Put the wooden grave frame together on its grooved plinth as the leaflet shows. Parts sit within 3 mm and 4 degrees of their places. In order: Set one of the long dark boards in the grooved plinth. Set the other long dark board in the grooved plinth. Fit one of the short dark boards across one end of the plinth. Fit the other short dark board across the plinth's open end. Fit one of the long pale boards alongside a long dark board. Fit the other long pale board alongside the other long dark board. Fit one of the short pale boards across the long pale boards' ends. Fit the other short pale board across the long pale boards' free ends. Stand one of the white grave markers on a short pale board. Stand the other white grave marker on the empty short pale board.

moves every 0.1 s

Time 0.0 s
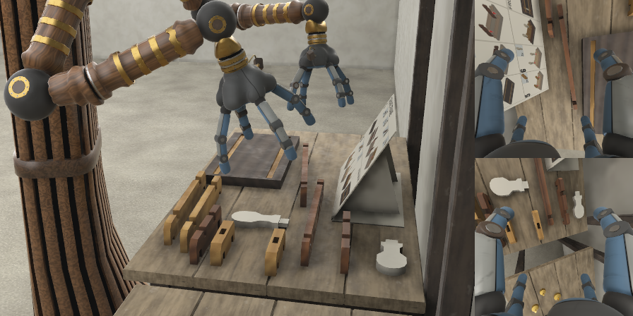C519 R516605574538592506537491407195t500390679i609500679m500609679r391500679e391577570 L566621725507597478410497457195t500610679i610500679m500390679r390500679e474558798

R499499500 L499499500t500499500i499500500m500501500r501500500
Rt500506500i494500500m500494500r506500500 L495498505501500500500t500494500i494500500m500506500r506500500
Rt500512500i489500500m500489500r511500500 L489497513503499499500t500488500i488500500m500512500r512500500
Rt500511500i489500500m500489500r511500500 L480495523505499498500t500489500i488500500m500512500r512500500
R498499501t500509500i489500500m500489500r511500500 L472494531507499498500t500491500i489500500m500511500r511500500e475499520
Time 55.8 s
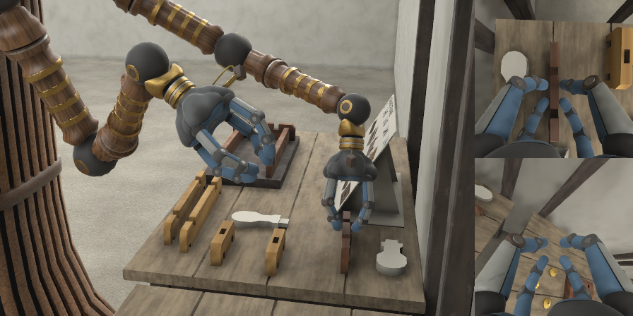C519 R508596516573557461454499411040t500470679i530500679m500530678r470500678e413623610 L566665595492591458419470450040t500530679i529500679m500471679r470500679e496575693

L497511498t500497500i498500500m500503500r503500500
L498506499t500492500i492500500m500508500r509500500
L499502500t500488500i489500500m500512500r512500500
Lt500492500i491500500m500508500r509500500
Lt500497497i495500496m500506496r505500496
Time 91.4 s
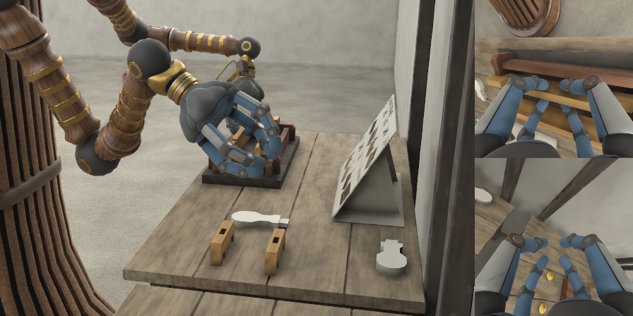C519 R511593516575554463457497410040t500470679i530500679m500530678r470500678e415623608 L504654762491594467444523580040t500530679i529500678m500470679r470500679e408576804

R504492497498498498500e504500495
R504491497498498498500e504499495
R505491497498498498500e504499494
R505491497498497498500e504499493
R505490497497497498500e505499493
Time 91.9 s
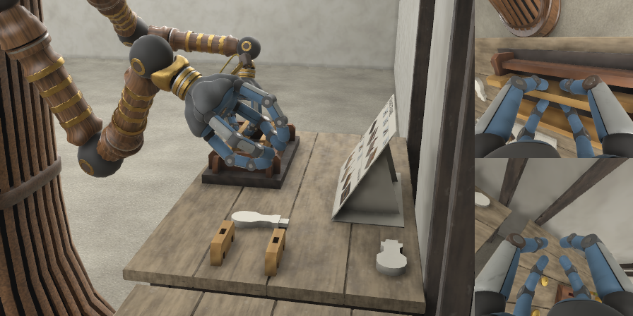C519 R514588515578551464461495408040t500470679i530500679m500530678r470500678e417622604 L505654762491594467444523580040t500530679i529500678m500470679r470500679e408576804

R506489497497497498500e504499493
R506489496497497498500e504499491
R506489496497497498500e504499491
R506489496497496498500e505499490
R506487496497496497500e505499490
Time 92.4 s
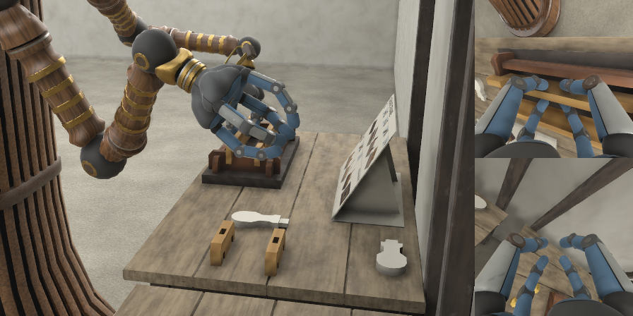C519 R519582513582547466467490406040t500470679i530500679m500530678r470500678e420621599 L505654762491594467444523580040t500530679i529500678m500470679r470500679e408576804

R506487496496496497500e504499489
R506487496496496498500e503499488
R506487496496496498500e504499488
R506487496496496498500e503499488
R506487496495496498500e503499487
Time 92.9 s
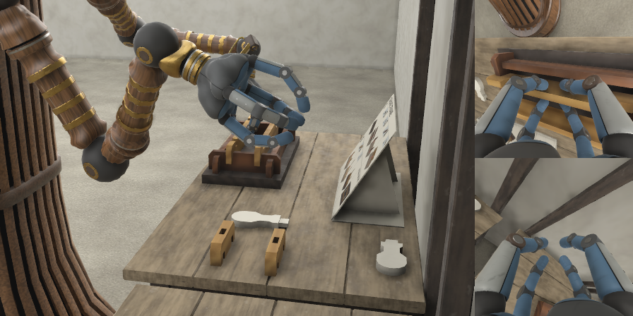C519 R523575511586541469473484405040t500470679i530500679m500530678r470500678e422621593 L505654762491594467444523580040t500530679i529500678m500470679r470500679e408576804

R505487495495495498500e502499486
R505487495495495497500e502500486
R505487495495496498500e502500486
R504488495495496498500e502499485
R504488495494495498500e501499484
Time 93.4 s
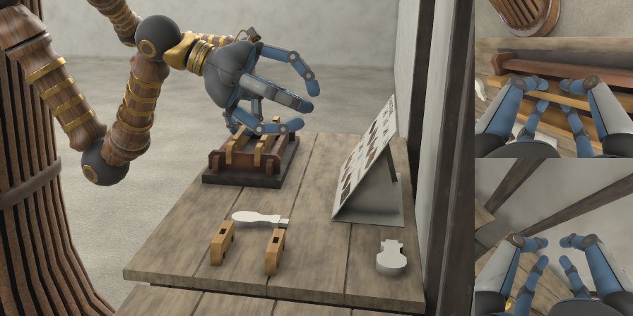C519 R527568509589536472481475405040t500470679i530500679m500530678r470500678e424620584 L505654762491594467444523580040t500530679i529500678m500470679r470500679e408576804

R504489496494495498500e500499484
R504489496494495499500e500498484
R503490495494495499500e499498483
R502491495495495499500e498499483
R502492495495495499500e498499483
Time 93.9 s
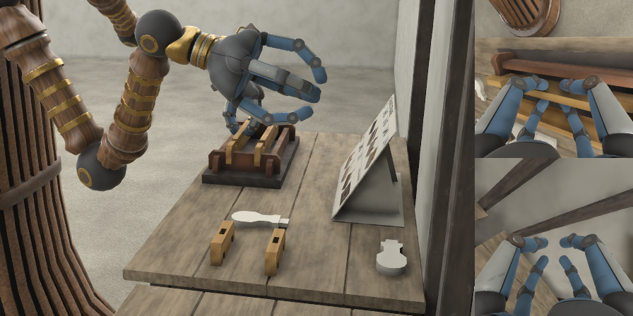C519 R530562507592532477489464407040t500470679i530500679m500530678r470500678e423619575 L505654762491594467444523580040t500530679i529500678m500470679r470500679e408576804

R502492495494495499500e497499483
R501494495494495500500e496499482
R501495495494495500500e496499482
R501496495494495500500e495499483
R500498495494495500500e494499483
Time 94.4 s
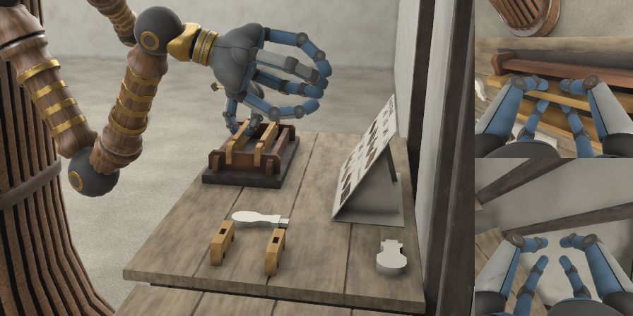C519 R531559505593531482498453412040t500470679i530500679m500530678r470500678e421619565 L505654762491594467444523580040t500530679i529500678m500470679r470500679e408576804

R499499496494495501500e493499483
R499500496494495501500e493499483
R499499496495495501500e493498483
R500500498494494501500e493498482
R501500500493494501500e493498482
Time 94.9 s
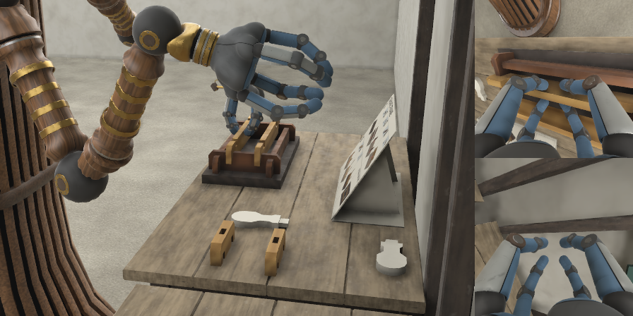C519 R532559504594531487508443418040t500470679i530500679m500530678r470500678e416618556 L505654762491594467444523580040t500530679i529500678m500470679r470500679e408576804

R501499503493493501500e493497482
R502497506493492501500e493495482
R504497509492491501500e494495481
R505496513490490501500e495494479
R506496517489489501500e495493478
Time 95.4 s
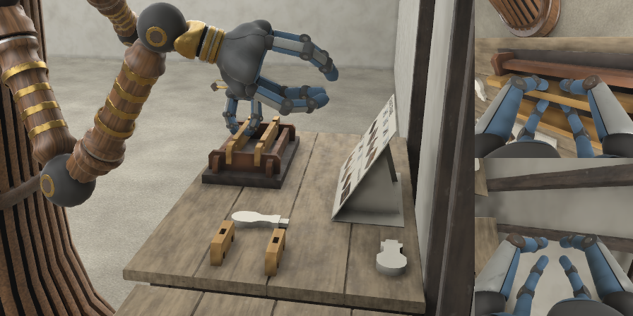C519 R535558509594533496521431431040t500470679i530500679m500530678r470500678e412616545 L504654762491594467444523580040t500530679i529500678m500470679r470500679e408576804

R506498519489488501500e494491478
R505500520489488502500e494491477
R503503519489488502500e493490477
R502506516489489503500e492490477
R500508513490491503500e491489477
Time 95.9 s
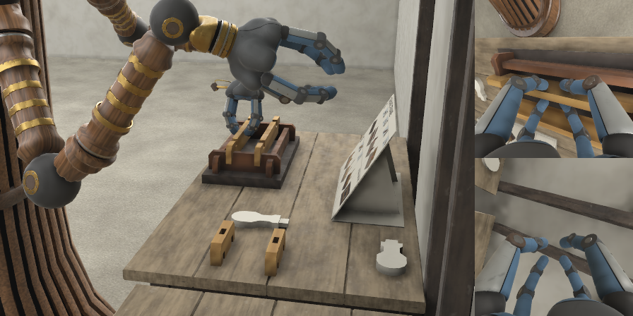C519 R538559520592538509537420453040t500470679i530500679m500530678r470500678e408611533 L505654762491594467444523580040t500530679i529500678m500470679r470500679e408576804

R498509508491493504500e490489476
R496509502492496505500e489487475
R495509496492499505500e488485474
R494509491492502505500e487485473
R492509486493504505500e486484473
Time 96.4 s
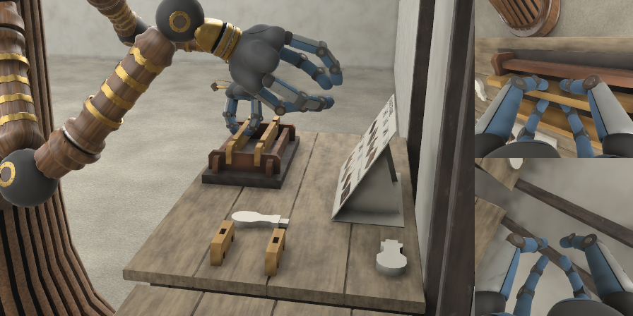C519 R537565522588546507546417468040t500470679i530500679m500530678r470500678e400604520 L505654762491594467444523580040t500530679i529500678m500470679r470500679e408576804

R491508482494506505500e485482474
R490508479493507504500e484482475
R488509477493508504500e483482476
R487510476494508504500e482481477
R486510476494508504500e482481479
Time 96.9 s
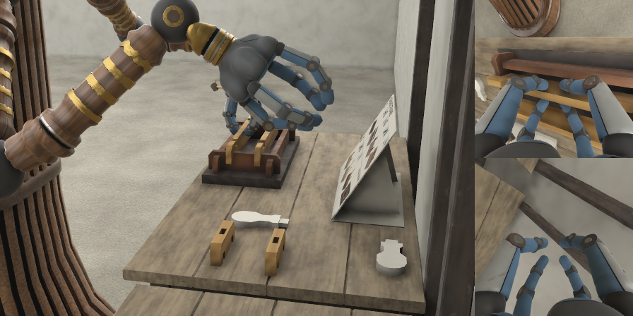C519 R531571509583554487549417473040t500470679i530500679m500530678r470500678e389595507 L505654762491594467444523580040t500530679i529500678m500470679r470500679e408576804

R484511476495509504500e481482480
R483512477495508503500e481483482
R483513477495507503500e480483484
R482513477495507503500e481483485
R481512478495507503500e482484487
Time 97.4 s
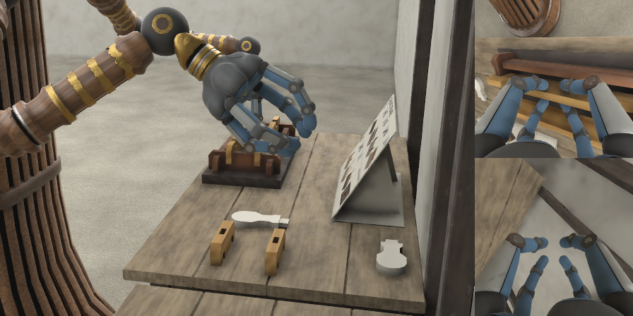C519 R522578496577556469550418474040t500470679i530500679m500530678r470500678e377586498 L504654762491594467444523580040t500530679i529500678m500470679r470500679e408576804

R480513480496507503500e482485488
R480513480496507503500e482485489
R481513481496506503500e483486491
R481512483497505503500e484487492
R481511484497505502500e485487493
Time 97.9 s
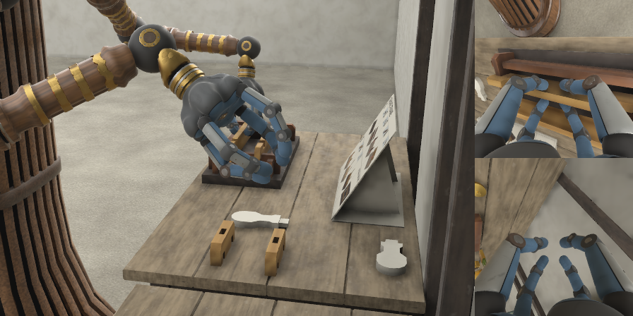C519 R511586485569557456551418474040t500470679i530500679m500530678r470500678e366579494 L504654762491594467444523580040t500530679i529500678m500470679r470500679e409576804

R482511485497505502500e486488494
R483510486498504502500e487489495
R483510487498504502500e488491495
R484508489498503502500e490491496
R486507490498503502500e491492497
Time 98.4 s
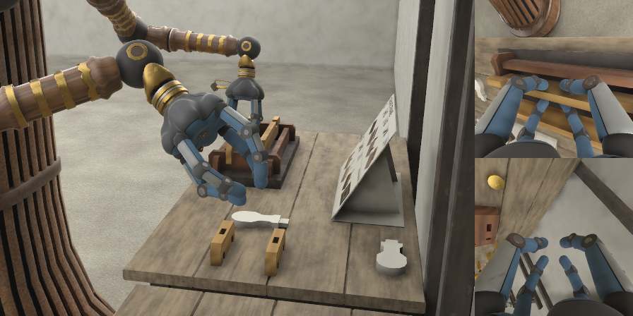C519 R502592477564557448552419474040t500470679i530500679m500530678r470500678e357574491 L504654761491594467444523580040t500530679i529500678m500470679r470500679e409576804

R487507492498503501500e492492497
R489506493499502501500e493495498
R491504494499502501500e495496498
R492503495e498496499
R494502497500501501500e498497499
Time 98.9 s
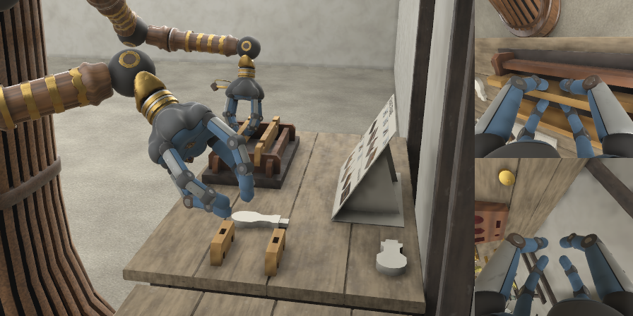C519 R496595474560557444552419474040t500470679i530500679m500530678r470500678e353571491 L504654762491594467444523580040t500530679i529500678m500470679r470500679e409576804

R496501498e500498499
R497500499e500499499
Re501500500
hold
hold
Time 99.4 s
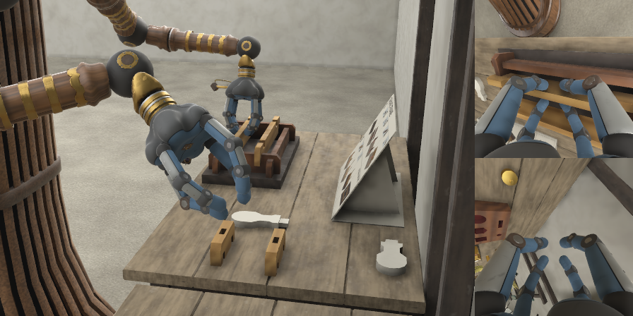C519 R495595473560557444553419474040t500470679i530500679m500530678r470500678e352571490 L504654762491594467444523580040t500530679i529500678m500470679r470500679e409576804

R499500500
hold
hold
R499499500
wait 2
L500489500t500504500i504500500m500496500r496500500
L500479498501501498500t500506500i507500500m500493500r494500500
L502474485504503494500m500494500r494500500
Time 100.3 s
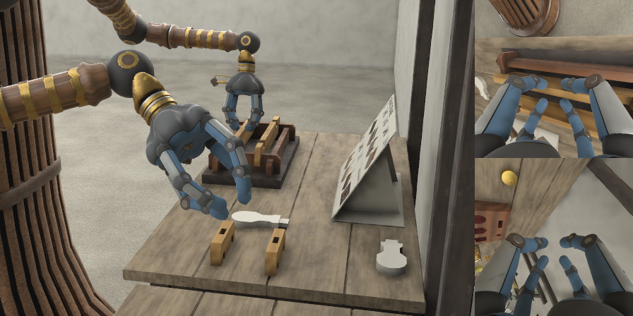C519 R495595473560557444553419474040t500470679i530500679m500530678r470500678e353571490 L505648761493595468446523581048t500534679i533500678m500466679r467500679e408574805

L503473469506504490500
L503477457507505487500
L503482452508506485500
L503486450507506484500e501506497
L501490451506507484500e502509495
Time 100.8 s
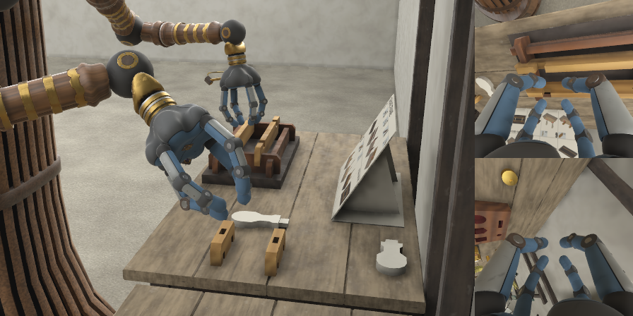C519 R495595473560558444553419473040t500470679i530500679m500530678r470500678e353571490 L507639739514597480460524588052t500536679i536500679m500464679r464500679e407575805

L500493452505508484500e505503498
L500495453504508484500e513486507
R499499501 L499498453503508483500e522474511
L498500453503508483500e528476509
L497500454502509484500e525493499
